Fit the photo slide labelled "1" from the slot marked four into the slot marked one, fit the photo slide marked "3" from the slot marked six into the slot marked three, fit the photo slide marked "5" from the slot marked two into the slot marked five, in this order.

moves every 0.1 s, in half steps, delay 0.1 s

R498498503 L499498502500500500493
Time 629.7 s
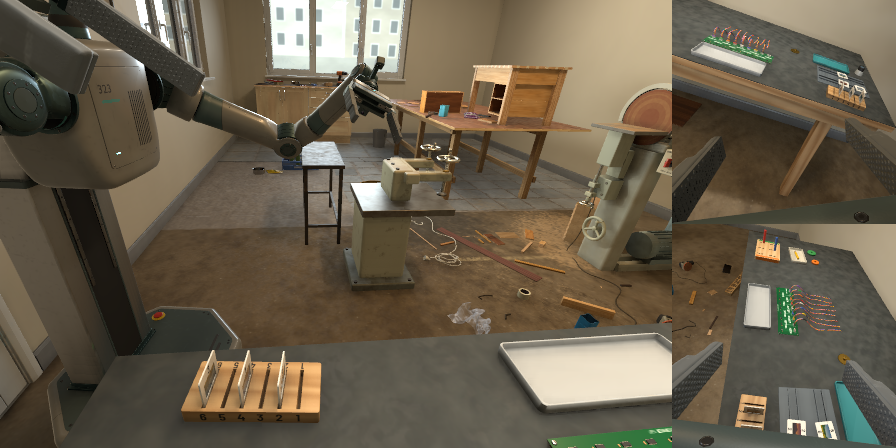C527 R468503313584554493497491400128e366524276 L528535459510541409413459472128e457560539

L492500487501502498500
L482502466502502497487
L466506436503504495500
L454508410506506492487
L446512390507508490500
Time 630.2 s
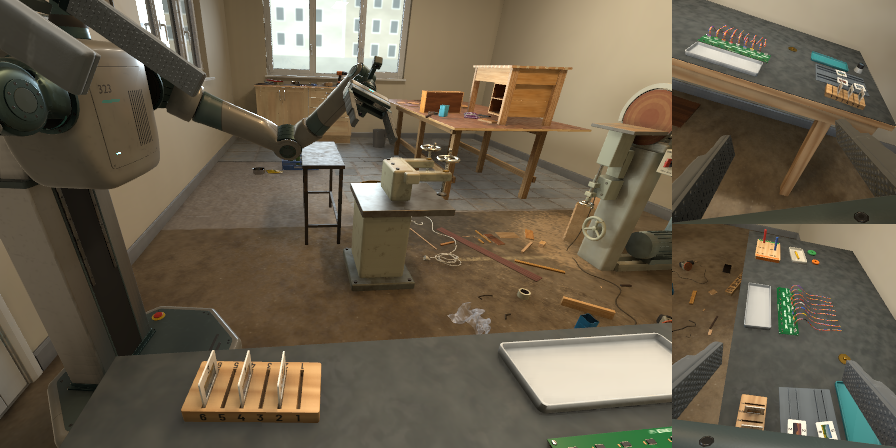C527 R468503313584554493497491400128e366524276 L525536453509543410412461473096e457561538

L441514379507510490487e509520439
L439516378507510490500e509520432
L441516379507510490487e509518429
L441516379508510488500e509512429
L440518381508510488487e510510427
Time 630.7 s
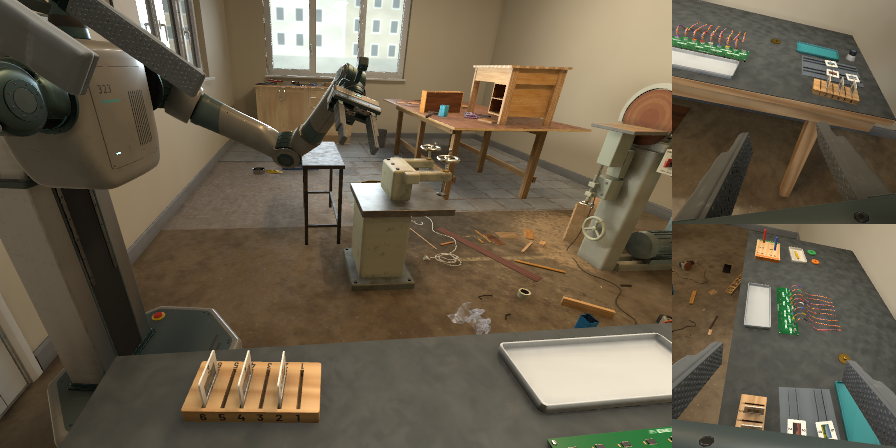C527 R468503313584554493497491400128e366524276 L513540427507547412408469477069e459565526

L440518381507510490500e509506425
L443520380507508490487e508506423
L443520380507508490500e505502420
L443522380508510488488e503502416
L443522380507510490500
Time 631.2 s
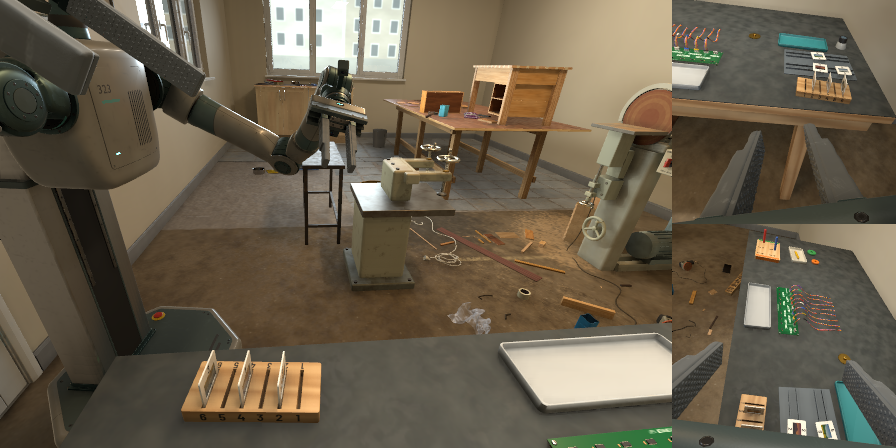C527 R468503313584554493497491400128e366524276 L502544401504552414404477481032e461567510

L446524380507510490487
L446526380507508490500
L446528380508508488496
L445530380508508488500
L447532381508510488500e487494405
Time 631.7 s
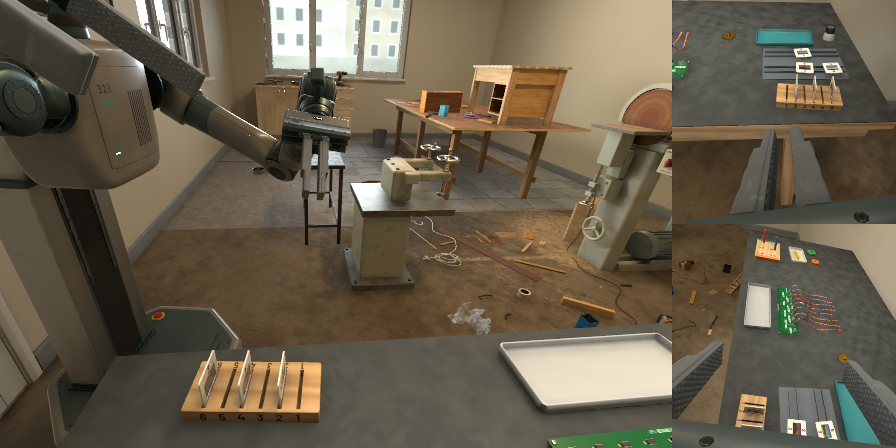C527 R468503313584554493497491400128e366524276 L491550375503556417402485487014e461566493

L449536382507510490500
L450538383507508490500
L453542382508508488500
L455546384508508488500e486472416
L460548390507508490500e490466428
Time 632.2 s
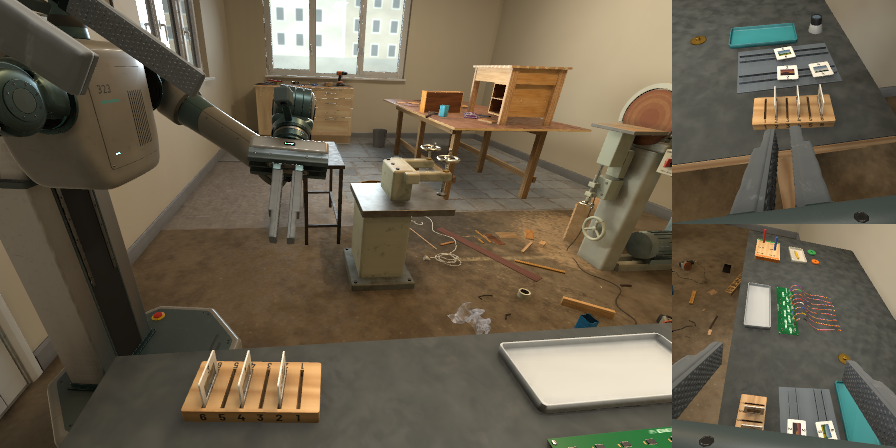C527 R468503313584554493497491400128e366523276 L481559350501561421400493493014e458564473

L469550402507508490500e491466438
L479548423504506491500e497466455
L488540446503504492500e498474467
L495528468e499484480
L497514486
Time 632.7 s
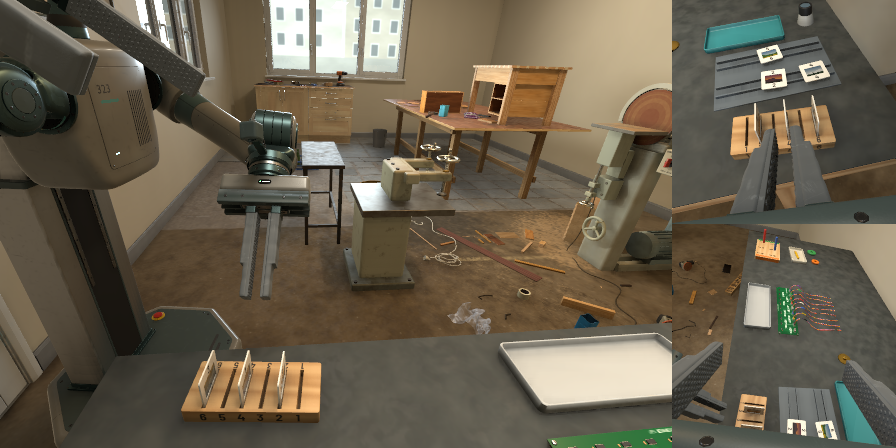C527 R468503313584554493497491400128e366523276 L476569331501564423400500498014e457557460

hold
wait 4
L498496503
hold
L497494505
L498496503
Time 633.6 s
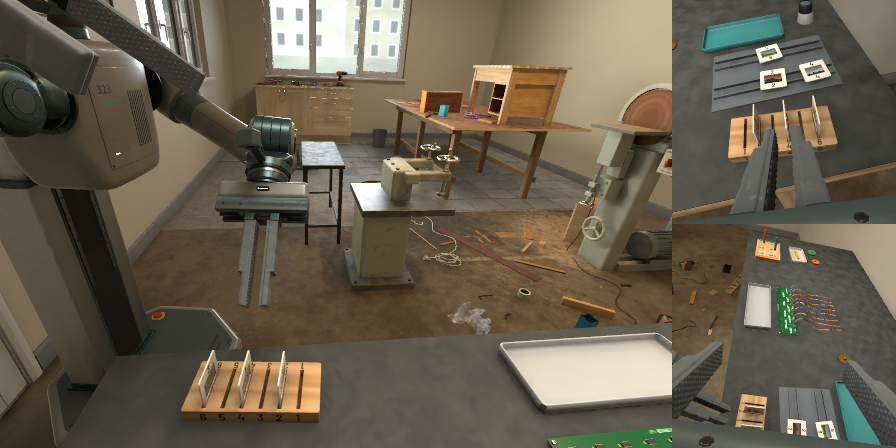C527 R468503313584554493497491400128e366523276 L476570330501564423400500498014e457557460

hold
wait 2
Le514474507
Le529450517
Le538432523
Le538426523
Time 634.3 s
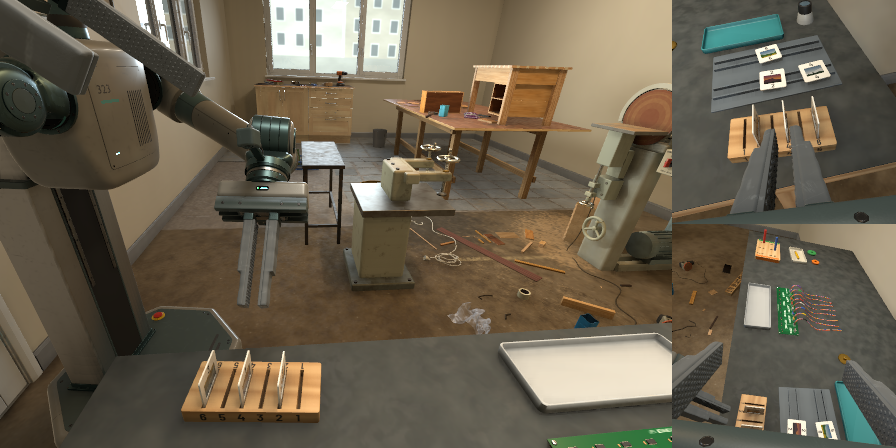C527 R468503313584554493497491400128e366523276 L475570330502564423400500498014e461550463

Le533424519
Le531416515
Le526416512
L497500501e518426502
L497510491502502501500e503456488
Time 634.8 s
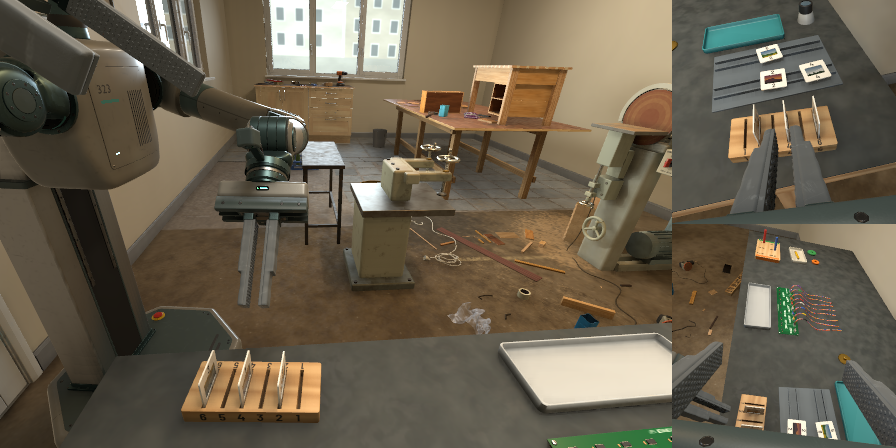C527 R468503313584554493497491400128e366523276 L475570330502564423400500498014e466537466

L497522479e491486470
L497530469
L494532465
L496536466
L497536469
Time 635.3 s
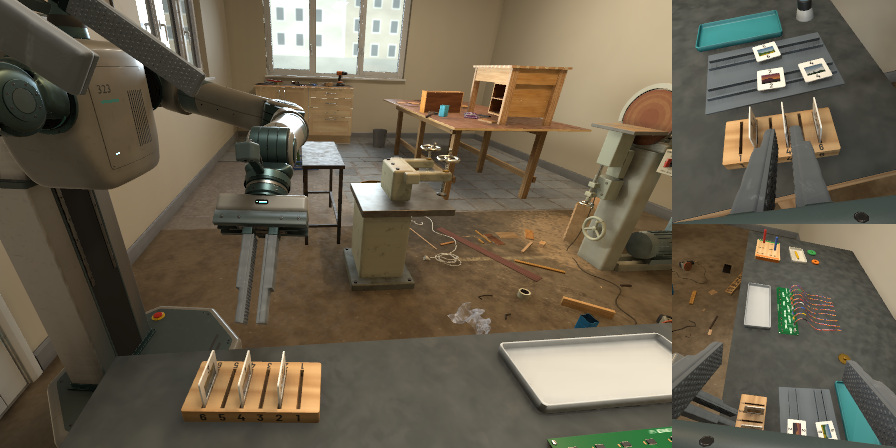C527 R468503313584554493497491400128e366523276 L475575325500565424400500499014e464534460

L498534470
L498528474
L498522482
L498512489
hold
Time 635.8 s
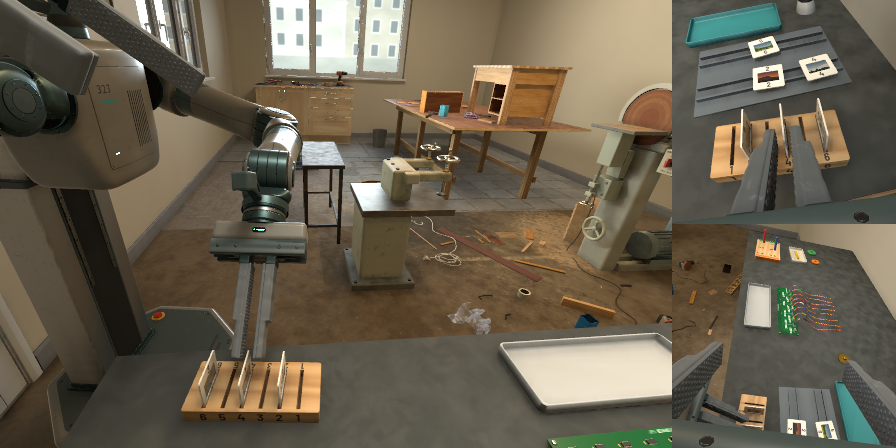C527 R468503313584554493497491400128e366523276 L475582319500565424400500499014e461537454

L498500499
hold
L499498502500500500486
hold
hold
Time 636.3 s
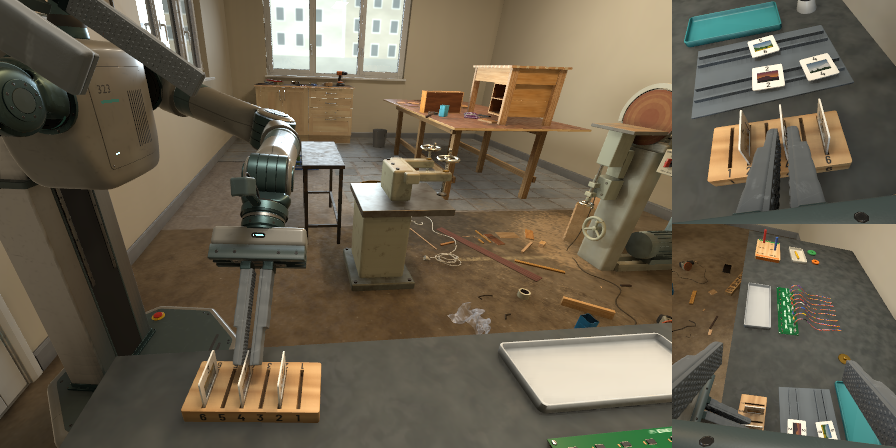C527 R468503313584554493497491400128e366523276 L475583318501565424400500499001e461537454

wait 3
L496488502
L496478502
L496458502498500499500
L498444503
L498432503
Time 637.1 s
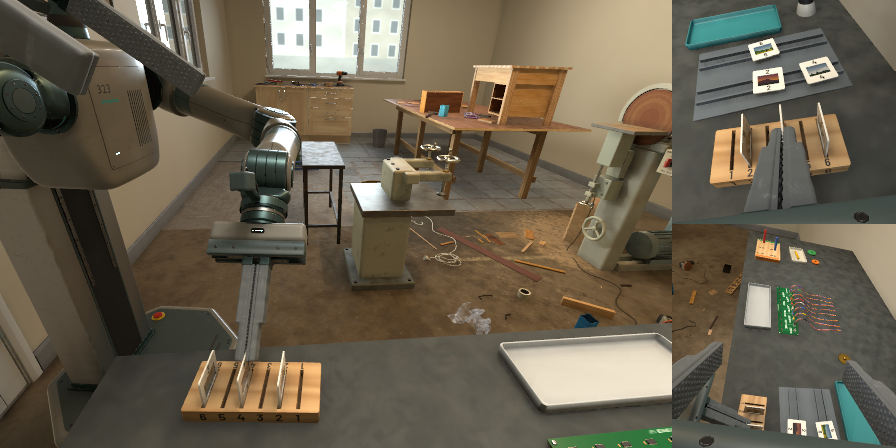C527 R468503313584554493497491400128e366523276 L475579318501564424400500499001e461534454

L499430502
L506442502
L516458501
L537476503
L557488502
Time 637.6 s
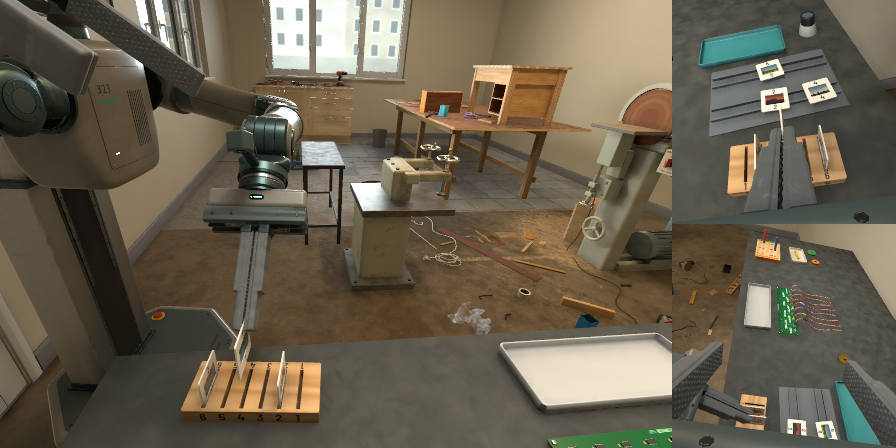C527 R468503313584554493497491400128e366523276 L477567318501564423400500499001e462528454

L573494503
L573500503e487488470
L554514502e490478479
L536528504e494480484
L517528507e497492491
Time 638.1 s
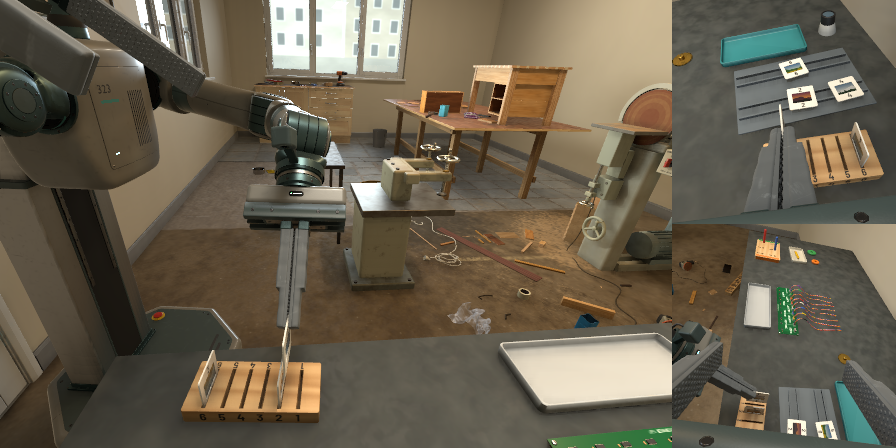C527 R468503313584554493497491400128e366523276 L489568318500564424400500499001e461527451

L507516504
hold
L498500503500498500500
hold
hold
